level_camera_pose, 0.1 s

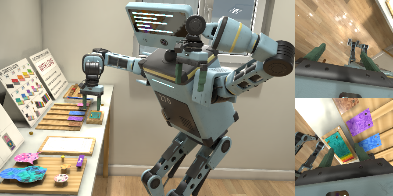R -259 508 1502, 0 100 -1, -97 0 23, 64. L 166 243 1053, 0 100 0, -57 0 83, 110. Base. Camera 1378, 2 28 96, 100 -7 0
R435627626500600499403500523064 L542561513500600500443500583110 B500500500

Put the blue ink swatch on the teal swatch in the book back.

R428626629500600499417500555068
